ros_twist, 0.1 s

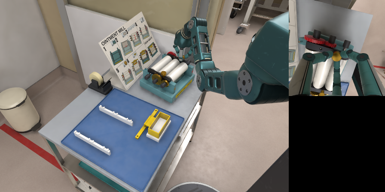R 643 -148 158, 8 -12 -99, -95 -30 -4, 20, tips 0 -20 150, 17 10 150, -13 8 149. Base. Camera -150 412 825, 64 -27 -72, -39 -92 0

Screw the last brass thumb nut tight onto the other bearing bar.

twist: {linear: {x: 0.005, y: -0.001, z: 0.003}, angular: {x: -0.11, y: 0.16, z: 1.28}}
gripper: {position: 0.020}
thumb: {thumb_x: 0.000, thumb_y: 0.000, thumb_z: 0.000}
index: {index_x: 0.000, index_y: 0.000, index_z: 0.000}
middle: {middle_x: 0.000, middle_y: 0.000, middle_z: 0.000}
cmd_vel: {linear: {x: 0.000, y: 0.000}, angular: {z: 0.00}}
